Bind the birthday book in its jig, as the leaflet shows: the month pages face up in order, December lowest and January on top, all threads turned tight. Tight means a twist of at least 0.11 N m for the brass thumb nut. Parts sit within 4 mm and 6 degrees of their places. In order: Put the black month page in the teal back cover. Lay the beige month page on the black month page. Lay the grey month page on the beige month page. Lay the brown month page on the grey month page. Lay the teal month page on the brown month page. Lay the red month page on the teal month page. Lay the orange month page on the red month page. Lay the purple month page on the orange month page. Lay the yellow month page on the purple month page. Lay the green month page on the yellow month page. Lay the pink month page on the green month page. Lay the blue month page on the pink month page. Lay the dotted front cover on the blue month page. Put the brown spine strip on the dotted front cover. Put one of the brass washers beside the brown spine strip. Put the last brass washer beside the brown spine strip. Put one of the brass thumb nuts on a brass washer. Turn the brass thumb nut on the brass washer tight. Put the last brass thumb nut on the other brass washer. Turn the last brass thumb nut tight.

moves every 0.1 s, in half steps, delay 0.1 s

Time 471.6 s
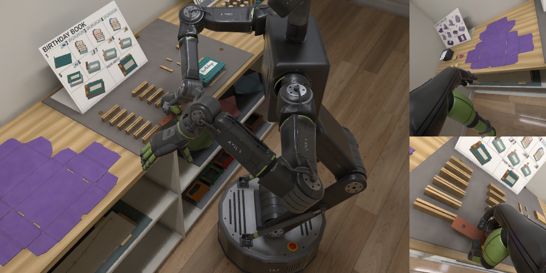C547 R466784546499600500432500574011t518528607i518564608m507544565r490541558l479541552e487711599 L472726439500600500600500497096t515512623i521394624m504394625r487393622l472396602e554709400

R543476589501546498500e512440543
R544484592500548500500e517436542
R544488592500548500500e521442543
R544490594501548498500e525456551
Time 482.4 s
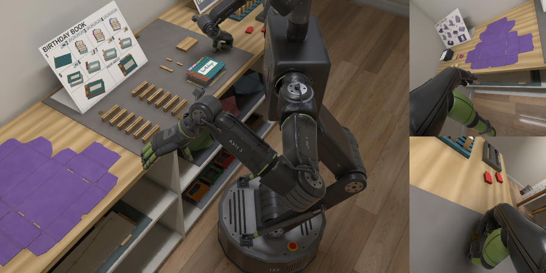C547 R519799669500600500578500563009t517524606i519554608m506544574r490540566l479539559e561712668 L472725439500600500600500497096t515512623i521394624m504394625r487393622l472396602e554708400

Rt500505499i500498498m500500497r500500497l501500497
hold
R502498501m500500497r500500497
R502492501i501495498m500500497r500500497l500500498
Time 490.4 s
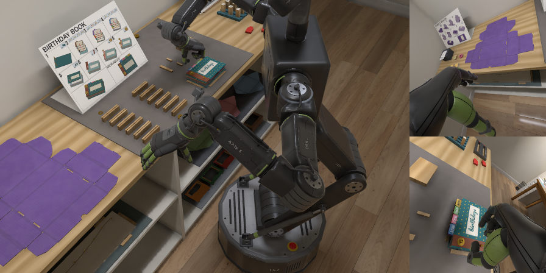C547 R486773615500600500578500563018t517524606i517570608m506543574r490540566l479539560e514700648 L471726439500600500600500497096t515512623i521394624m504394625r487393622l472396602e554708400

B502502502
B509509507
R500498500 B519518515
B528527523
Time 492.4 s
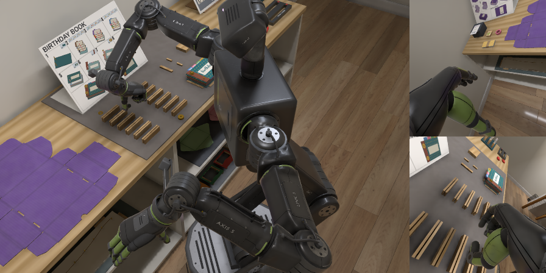C547 R430773548500600500560500580018t517524606i517570608m506543574r490540566l479539560e450700586 L459726374500600500598500521096t515512623i521394624m504394625r487393622l472396602e548708356

hold
hold
hold
R478502510500498500500
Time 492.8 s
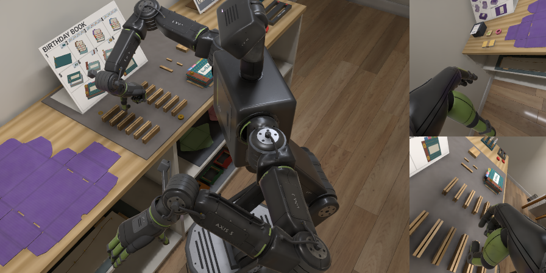C547 R430773548500600500560500580018t517524606i517570608m506543574r490540566l479539560e450700586 L459726374500600500598500521096t515512623i521394624m504394625r487393622l472396602e548708356

R452506521500496500500
R430514532500494500500
R416518538500494500500
R409520540500494500500
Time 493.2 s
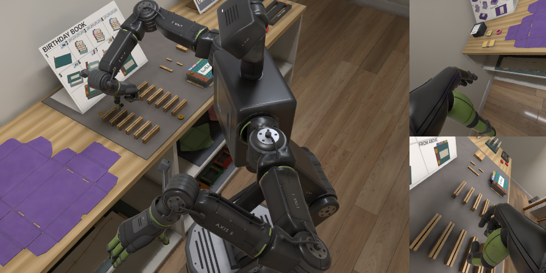C547 R421775552500600500558500581018t517524606i517570608m506543574r490540566l479539560e449701585 L458726373500600500598500521096t515512623i521394624m504394625r487393622l472396602e548708356

R409522542499492502500
R411528541499492502500
R416534538501492502500
R438540528501494502500
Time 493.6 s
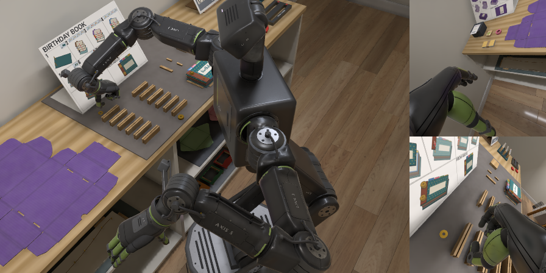C547 R398782561501600500553500585018t517524606i517570608m506543574r490540566l479539560e443707575 L458726373500600500598500521096t515512623i521394624m504394625r487393622l472396602e548708356

R464544515
R486528506
hold
hold
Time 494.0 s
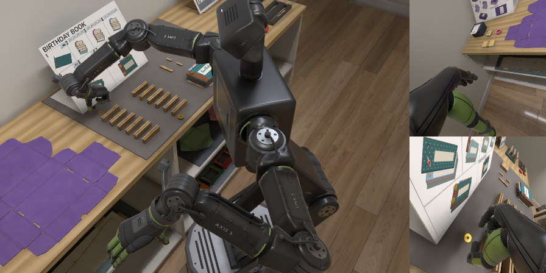C547 R391789564500600500552500586018t517524606i517570608m506543574r490540566l479539560e441711571 L458726373500600500598500521096t515512623i521394624m504394625r487393622l472396602e548708356

hold
R504522501
R504544501
R506546502
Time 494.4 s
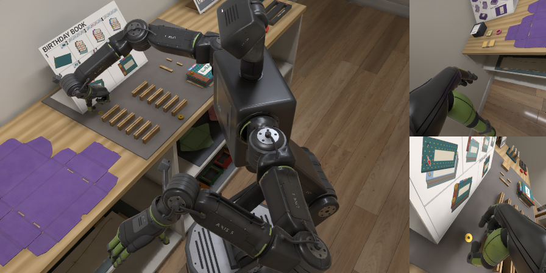C547 R392792564500600500552500586018t517524606i517570608m506543574r490540566l479539560e441714570 L459725373500600500598500521096t515512623i521394624m504394625r487393622l472396602e548708356

R504534501
R504524501
R502518501
hold
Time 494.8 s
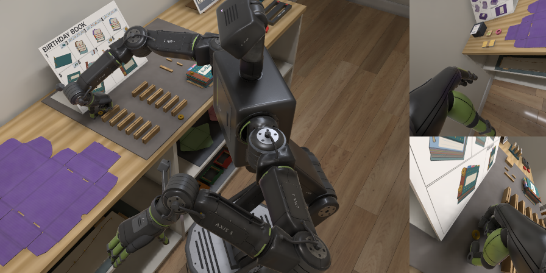C547 R392799564500600500552500585017t517524606i517570607m506543574r490540566l479539560e440717569 L458726373500600500598500521096t515512623i521394624m504394625r487393622l472396602e548708356

hold
Ri499500501
R502506501t500500501
Rt500504501i500496501
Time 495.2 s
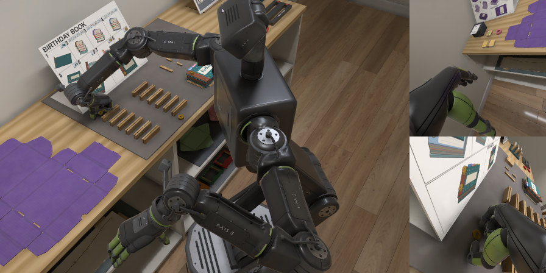C547 R392799564500600501552500585017t517524606i517570607m506543574r490540566l479539560e440717569 L459726373500600500598500521096t515512623i521394624m504394625r487393622l472396602e548708356

hold
hold
Rt500503500i500496501
Ri500496501
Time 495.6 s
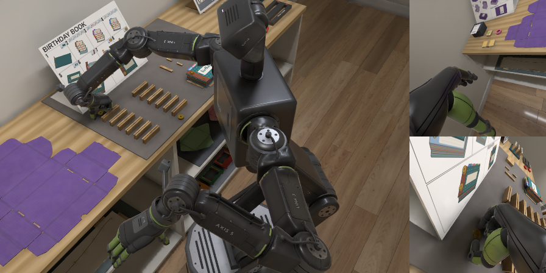C547 R392799564499600500552500586013t517527606i517566607m506543574r490540566l479539560e440717569 L459726373500600500598500521096t515512623i521394624m504394625r487393622l472396602e548708356

Rt500503500i500496501
Rt500503500i500496501
Ri500496501
Rt501503501i501496501
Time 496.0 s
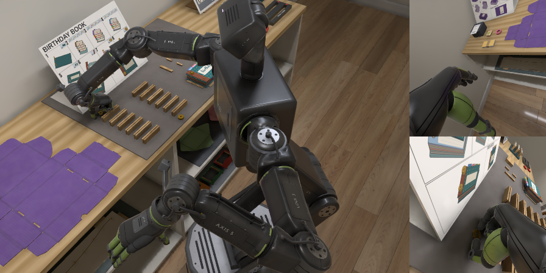C547 R392799564500600501552500585008t517530606i518562607m506543574r490540566l479539560e440717569 L459726373500600500598500521096t515512623i521394624m504394625r487393622l472396602e548708356

Rt501503501i501496501
R500506500498498499500t501500500i500500501
R500508500t500501499i500498499m500500499r500500499l500500499
R500506500t500502498i500497498m500500497r500500497l500500497
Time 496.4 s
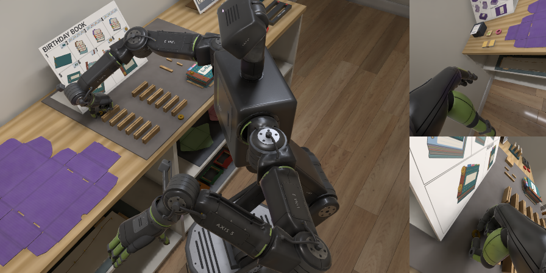C547 R392799564500600500551500586006t518531607i518561608m506543574r490540566l479539560e440717569 L459726373500600500598500521096t515512623i521394624m504394625r487393622l472396602e548708356

R500500500
R502490501t500503499i500496499m500500497r500500497
R502482501m500500497r500500497l501501498
R502474501i501495499m500500497l501501498
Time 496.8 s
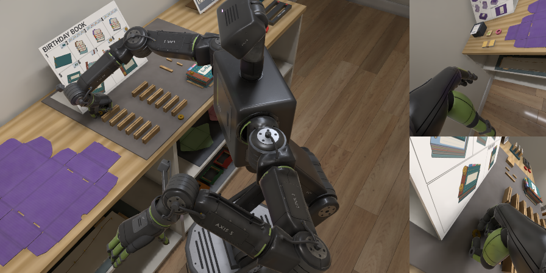C547 R392798564500600500551500586006t518532606i518561608m507543571r490540563l479539557e441716570 L458726373500600500598500521096t515512623i521394624m504394625r487393622l472396602e548708356

R502462501t500501499i501496499m500500497r500500497l500501498
R503454503i501497499r500501498l500501498e502470509
R503468503l500500499
Rr500501500
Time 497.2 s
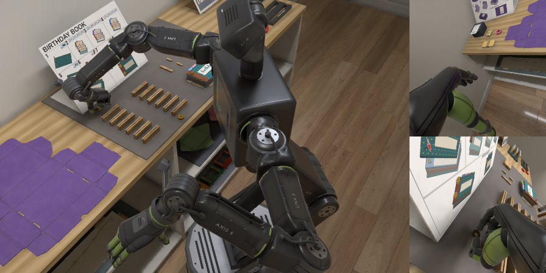C547 R392790564500600500551500586006t518532606i518561608m507544567r490540560l479541554e441711572 L459725373500600500598500521096t515512623i521394624m504394625r487393622l472396602e548708356

hold
hold
R504474499
R513446498500498500500
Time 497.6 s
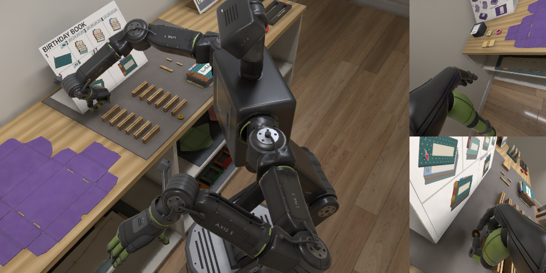C547 R392790564500600500551500586006t518532606i518561608m507543567r490541560l479540554e441710572 L458726373500600500598500521096t515512623i521394624m504394625r487393622l472396602e548708356

R540434491500494500500
R569436485500488500500
R587440480500484500500
R592450479500484500500
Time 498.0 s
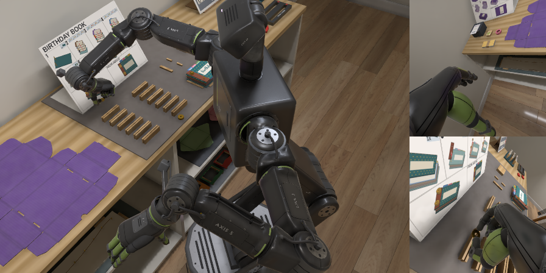C547 R402776561500600500545500589006t518532606i518561608m507543567r490541560l479540554e448701583 L458726373500600500598500521096t515512623i521394624m504394625r487393622l472396602e548708356

R576478482500488500500i500496498
R554502487501492498500
R527510493t500502499m500501499r499501499
R509504498499498498500l500500499
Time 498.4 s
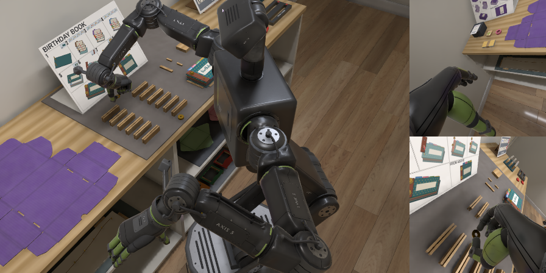C547 R417773558499600501538500593005t518532606i518561608m507544567r490541560l479540554e451699588 L459725373500600500598500521096t515512623i521394624m504394625r487393622l472396602e548708356

Rt499501499
Rm500500501r500500501l501500500
Rl501500501
B494498497
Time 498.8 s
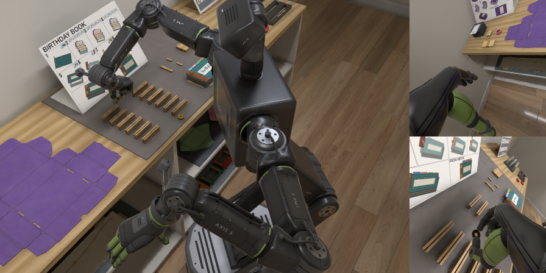C547 R417773558500600500537500593006t517532606i518561608m507544567r490541559l479540554e451699588 L458726373500600500598500521096t515512623i521394624m504394625r487393622l472396602e548708356

B483494493
B471490488
B460487483
B451484479
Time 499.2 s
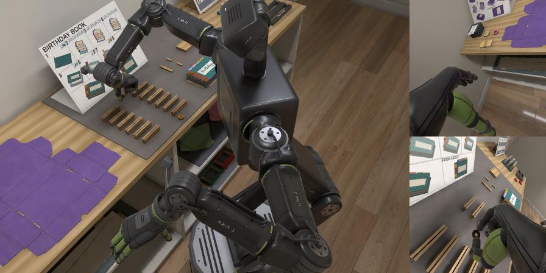C547 R426773565501600500540500592006t517532606i518561608m507544567r490541560l479540554e466699598 L463726380500600500598499518096t515512623i521394624m504394625r487393622l472396602e554708361

B445482476
B441481474
B439481473
B440481474
